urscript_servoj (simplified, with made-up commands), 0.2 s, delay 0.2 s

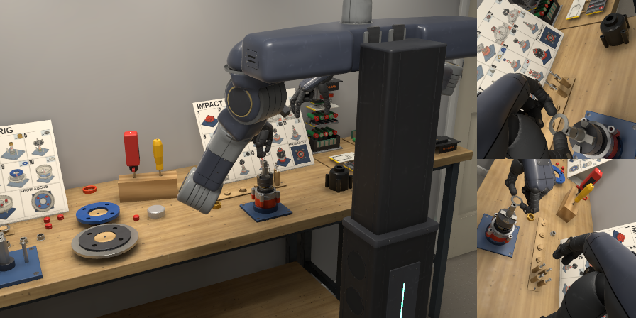R joints 55 79 -75 86 103 -78 -44, 501 -197 274, -1 -1 -100, 30 95 -1, 82, tips 15 -2 124, 24 95 126, 6 95 125, -10 40 66, -22 39 59. L joints 25 35 -60 108 32 -84 5, 441 3 182, 0 -1 -100, -71 70 -1, 13, tips 18 -27 107, 18 -66 108, 6 -45 65, -10 -41 58, -22 -41 52. Torso joints 668. Base. Camera -891 692 743, 85 -39 -36, -42 -91 -2
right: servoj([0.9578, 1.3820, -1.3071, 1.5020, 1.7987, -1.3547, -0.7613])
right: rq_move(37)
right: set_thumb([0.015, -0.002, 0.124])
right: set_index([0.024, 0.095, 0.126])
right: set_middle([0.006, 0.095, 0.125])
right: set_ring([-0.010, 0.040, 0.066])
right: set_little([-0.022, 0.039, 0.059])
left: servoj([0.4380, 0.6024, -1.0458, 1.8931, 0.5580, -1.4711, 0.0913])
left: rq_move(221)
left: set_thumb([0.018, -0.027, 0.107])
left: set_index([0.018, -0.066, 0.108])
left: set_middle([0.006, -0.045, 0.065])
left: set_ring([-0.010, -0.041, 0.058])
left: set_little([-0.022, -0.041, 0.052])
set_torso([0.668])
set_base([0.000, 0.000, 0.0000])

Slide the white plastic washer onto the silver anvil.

right: set_ring([-0.010, 0.040, 0.065])
right: set_little([-0.022, 0.040, 0.059])
left: servoj([0.4717, 0.5470, -1.0727, 1.8778, 0.5267, -1.4280, 0.0494])
left: rq_move(255)
left: set_thumb([0.017, -0.030, 0.105])
left: set_index([0.018, -0.061, 0.106])
left: set_ring([-0.011, -0.042, 0.057])
left: set_little([-0.021, -0.041, 0.053])
set_base([0.000, 0.000, 0.0001])
